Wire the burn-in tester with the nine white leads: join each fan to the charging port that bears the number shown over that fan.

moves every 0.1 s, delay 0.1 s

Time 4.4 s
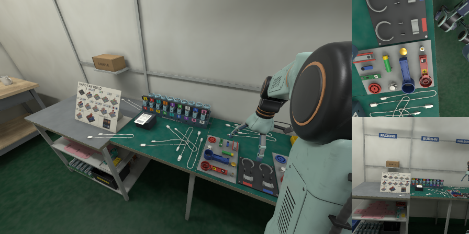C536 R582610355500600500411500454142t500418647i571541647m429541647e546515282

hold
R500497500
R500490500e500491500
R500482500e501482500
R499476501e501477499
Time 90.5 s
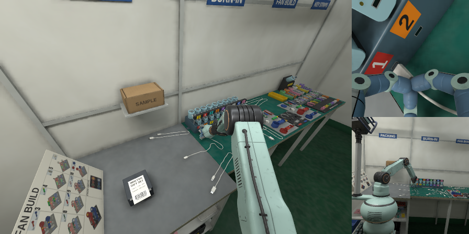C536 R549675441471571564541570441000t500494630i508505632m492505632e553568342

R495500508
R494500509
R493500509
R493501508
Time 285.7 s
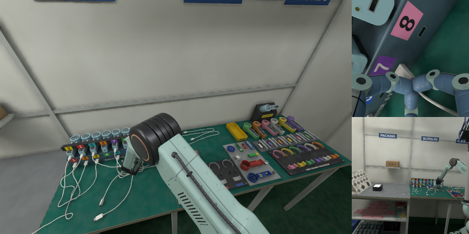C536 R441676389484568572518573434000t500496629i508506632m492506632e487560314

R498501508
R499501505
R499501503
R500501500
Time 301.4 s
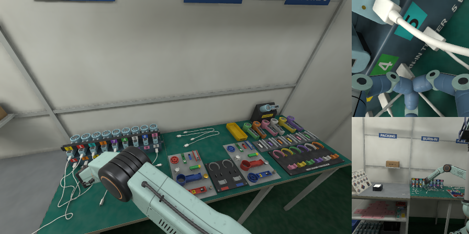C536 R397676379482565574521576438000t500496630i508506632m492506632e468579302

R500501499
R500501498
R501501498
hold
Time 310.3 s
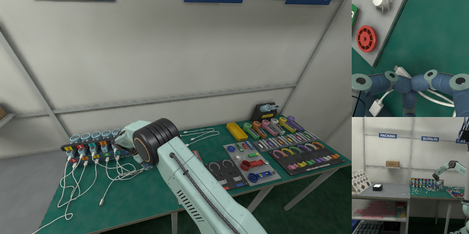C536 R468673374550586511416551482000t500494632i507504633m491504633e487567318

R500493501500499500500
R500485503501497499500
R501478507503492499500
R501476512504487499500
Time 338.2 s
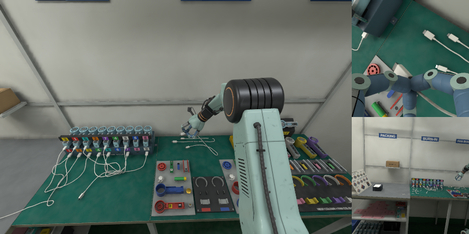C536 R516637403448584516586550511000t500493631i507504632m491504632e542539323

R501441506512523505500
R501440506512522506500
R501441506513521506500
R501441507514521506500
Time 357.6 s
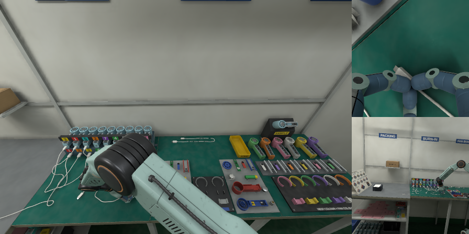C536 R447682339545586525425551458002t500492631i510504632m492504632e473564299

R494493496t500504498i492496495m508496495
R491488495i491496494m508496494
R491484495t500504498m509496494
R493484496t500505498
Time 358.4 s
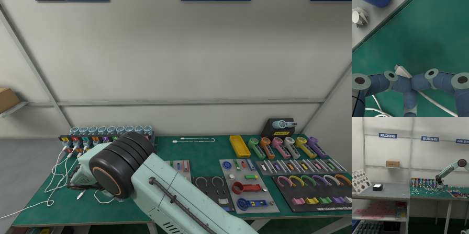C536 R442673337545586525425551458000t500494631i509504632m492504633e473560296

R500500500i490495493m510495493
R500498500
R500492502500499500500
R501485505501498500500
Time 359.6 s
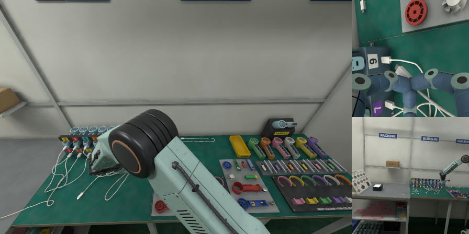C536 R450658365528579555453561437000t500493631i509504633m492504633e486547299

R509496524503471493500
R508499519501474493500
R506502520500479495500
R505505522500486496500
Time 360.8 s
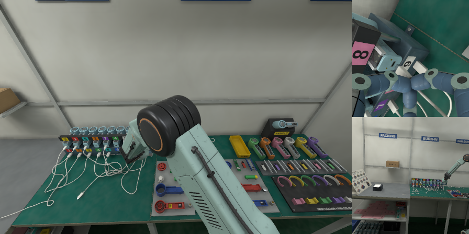C536 R455659386500575566503566425000t500493631i509504633m492504633e496544307

hold
hold
hold
R499501501
R499502502500501500500
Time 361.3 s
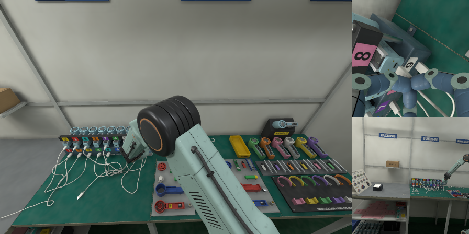C536 R455659387500574567503567426000t500493631i509504633m492504633e496544308

R498503503
R498503502
R499501503
hold
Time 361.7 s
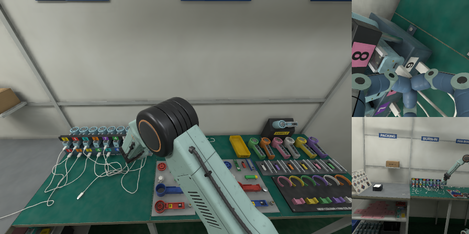C536 R454660388501574567502567426000t500494631i508504633m492504633e495546308

R500500504
R500500505
R500499505
R501499506
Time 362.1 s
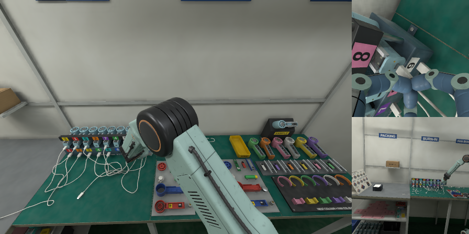C536 R454660389501575567503567425000t500494631i508505633m492505633e495546309

hold
hold
R501500506
R501500507
R501500508
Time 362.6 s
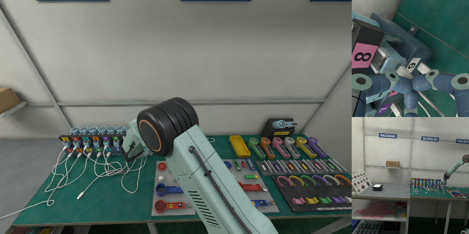C536 R454660389500575567503567425000t500495631i508506633m492506633e495546309

Rt500504498
hold
hold
R502500503
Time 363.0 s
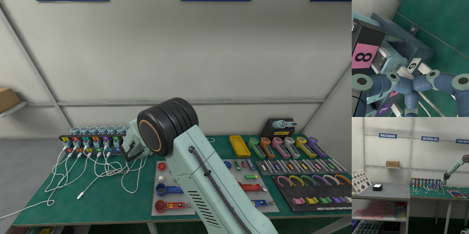C536 R454660389500575567502566425001t500496631i508507633m492506633e495546309

R502500499
R502499497t500503497
R502498495
R502498496
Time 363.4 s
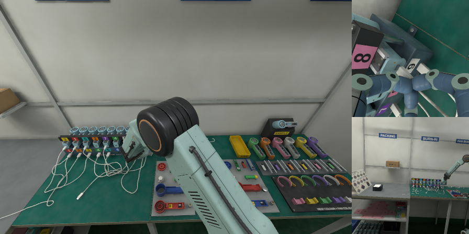C536 R454659388501574567502567426000t500495631i508505633m492505633e495545308

hold
hold
hold
R500500500502499502500
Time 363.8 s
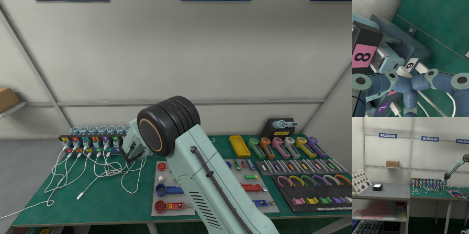C536 R455659387501574567502567426000t500494631i508504633m493504633e496545308

R500500499504499504500
hold
R500500499501499501500
hold
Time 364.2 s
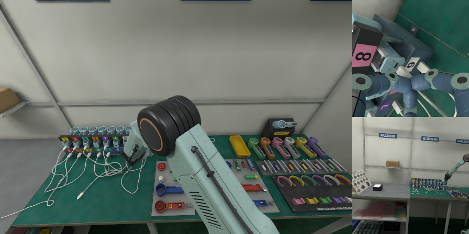C536 R455659387497572569501569428000t500494631i508504633m493504633e496544308

hold
R500501501
R499501502499500500500
R499502503
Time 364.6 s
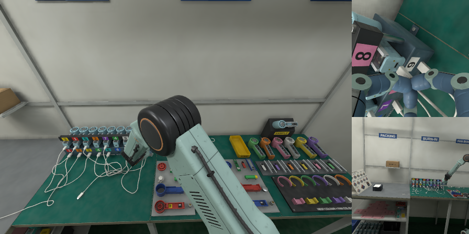C536 R455659387497572569501569428000t500494631i508504633m493504633e496544308

R499502503
R499501502
R499500503
R500500504
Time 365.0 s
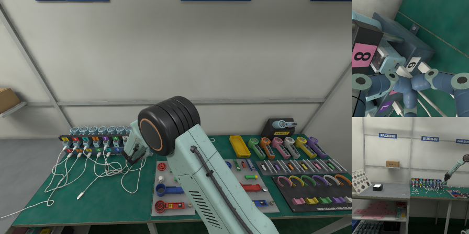C536 R454660388497572569501569428000t500494631i508504633m492505633e496545308

R501500505
R500500505
R500500506
hold
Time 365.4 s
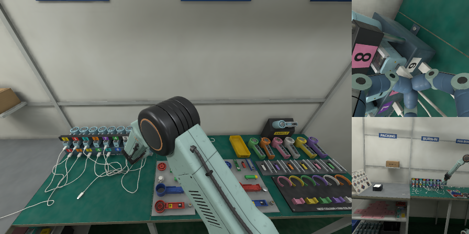C536 R454660389497573569501569427000t500495631i508505633m492505633e496545309

hold
hold
R500499506t500507495i486492489m514491489
R500499508t500508495i485491488m515490488
R501500510t500508494m515490487
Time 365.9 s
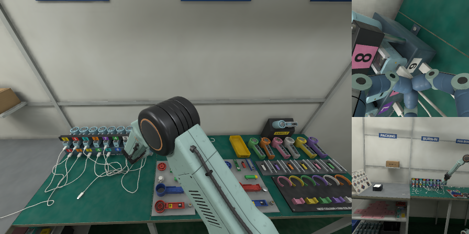C536 R454660389497573569501569427000t500495631i508505633m492505633e496546309

R501500511
R501500511
R500500512
R500501513
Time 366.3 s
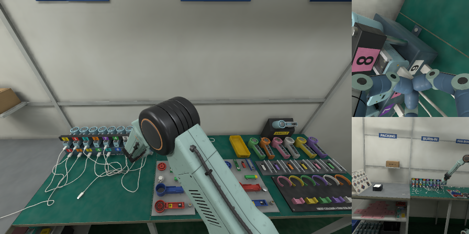C536 R454659391497573569501569427000t500496630i508506633m493506632e496546310

R499501514
hold
hold
R499501510
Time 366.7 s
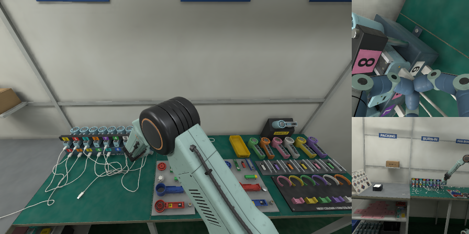C536 R454659392497573568501568427001t500497630i509507632m492507632e496546311

R499501507
R500501503
R500501501
R500501499
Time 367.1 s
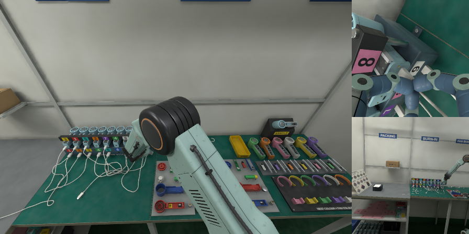C536 R454659390497573569501569427000t500496630i508507632m493507632e496546310

R500501499
hold
hold
R500500500501500500500t500507495i487492489m514492489
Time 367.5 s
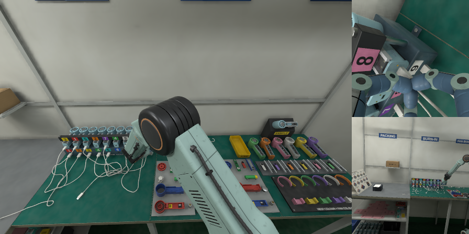C536 R454660390497572569501569428000t500495631i508505633m493505633e496546309

R500500500502500500500t500500498i494497494m506496494
R500500500505500500500t500492501i503502498m497502498
R499500500507501501500t500489502i506504500m493504500
R499500499508501500500t500491502i507505500m492505500
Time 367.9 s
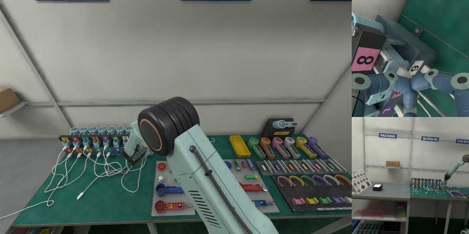C536 R454659390497570572501572430001t500493630i509504632m492504632e495546309

R500500497508500500500t500494501i506504501m493504501
R500499495508500501500t500493500i507504500m493504500
R500499494507500501500
R499497492506500500500
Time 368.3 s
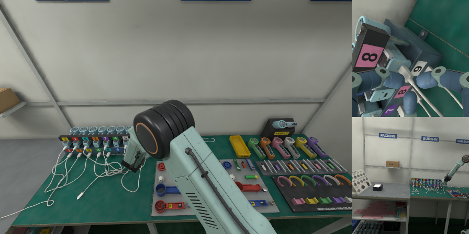C536 R454659389497561579500579439020t500482633i516509632m484509632e493548308

R500496490
R501494490
R501494491
R500496494
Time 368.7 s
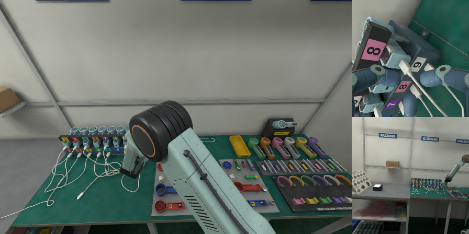C536 R454657385497557582500582443028t500478632i519511632m481511632e492546306

R499499498501500500500
R500500500
R500500500500500500500
R501499500
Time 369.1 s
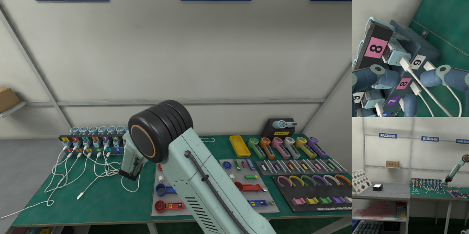C536 R454656383497556583500583444029t500478632i520511632m481511632e492546305

R503493497500501500500
R507487496499504501500
R518486499498510502500
R530488505498516502500
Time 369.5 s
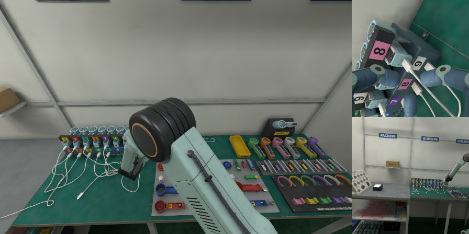C536 R456653382499557582498582443029t500478632i520511632m481511632e494543304

R542494511497523503500
R550500515495528505500
R555506514494532506500
R557510512494534507500
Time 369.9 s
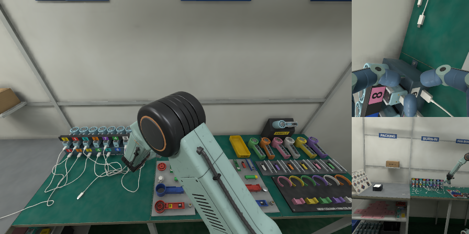C536 R473651386521561576475579444029t500478632i520511632m481511632e498541305

R556514507493535508500
R553517504492536509500
R547518500492536510500
R541518497492535511500
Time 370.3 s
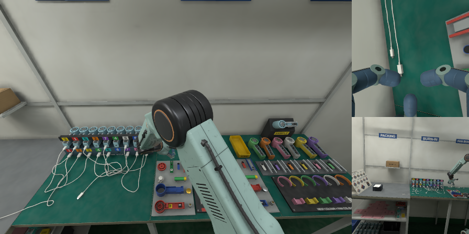C536 R498656389547572552440569459029t500478632i520511632m481511632e503544313

R535518494492535513500
R528518494492534514500
R520516495492534516500
R514514497492533517500
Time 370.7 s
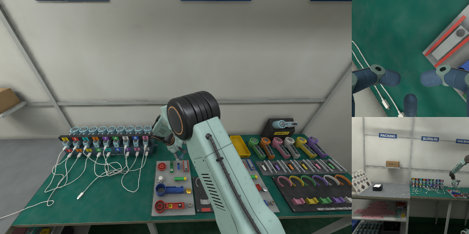C536 R513664386550585516415552491029t500478632i520511632m481511632e510548322

R508511501493532519500
R503509505494532520500
R499505512496530521500
R497502518497530523500
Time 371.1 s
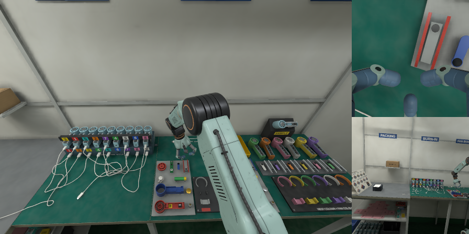C536 R517670386525596488409528531029t500478632i520511632m481511632e520553329

R495496526498529525500
R495492532500528525500
R496487540502527526500
R498485546503526526500
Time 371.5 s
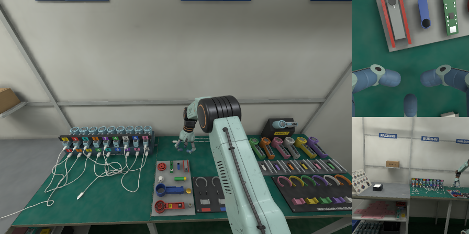C536 R514669396484597483427500568029t500478632i520511632m481511632e531557335

R499487545504521522500
R499492540504516517500
R496499528503509510500
R495505518502505506500
